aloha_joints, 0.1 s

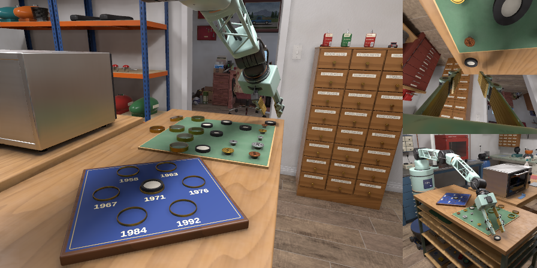R joints 7 83 29 -20 22 -154, 1365 -205 922, 71 -22 -67, 29 96 0, 57. Torso joints 219. Base. Camera 291 -255 1155, 90 29 -31, 32 -95 2
[0.120, 1.446, 0.509, -0.354, 0.380, -2.694, 0.32, 0.219, 0.000, 0.000, 0.000]

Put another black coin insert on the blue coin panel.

[0.121, 1.451, 0.501, -0.351, 0.381, -2.697, 0.32, 0.219, 0.000, 0.000, 0.000]
